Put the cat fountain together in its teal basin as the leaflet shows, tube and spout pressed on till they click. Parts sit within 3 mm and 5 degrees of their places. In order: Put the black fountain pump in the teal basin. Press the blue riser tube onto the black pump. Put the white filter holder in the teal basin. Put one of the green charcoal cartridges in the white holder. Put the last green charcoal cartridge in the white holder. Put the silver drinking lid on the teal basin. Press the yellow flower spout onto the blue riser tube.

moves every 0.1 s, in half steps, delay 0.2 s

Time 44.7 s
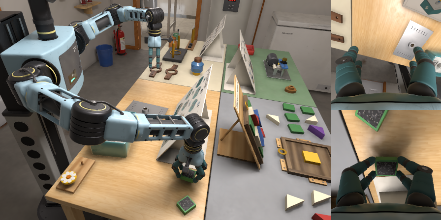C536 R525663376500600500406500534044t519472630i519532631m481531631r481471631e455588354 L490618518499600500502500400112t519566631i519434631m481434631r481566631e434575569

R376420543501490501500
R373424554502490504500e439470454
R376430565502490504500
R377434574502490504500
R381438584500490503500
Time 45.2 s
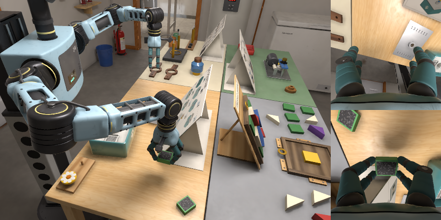C536 R502647384502600500404502528044t519472630i519532631m481531631r481471631e441580340 L490618518499600500502500400112t519566631i519434631m481434631r481566631e434575569

R384440589500490503500
R390444597500488503500
R393448603502488504500
R398454610502488504500e535458535
R401458615502490504500e546450548
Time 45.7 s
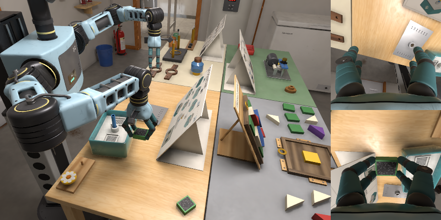C536 R480635401502600500402502521044t519472630i519532631m481531631r481471631e436575337 L490618518499600500502500400112t519566631i519434631m481434631r481566631e434575569

R405466620501490501500
R408476625501490501500
R414494628503488503500
R423516627503488503500
R439548607
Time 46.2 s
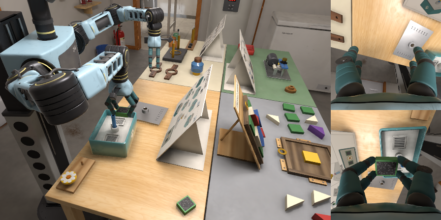C536 R462628424501600500401501514044t519472630i519532631m481531631r481471631e445566347 L490618518500600500502500400112t519566631i519434631m481434631r481566631e434575569

R455574581503494503500e556506593
R471582549503496503500
R483572525
R490548510
R493526502
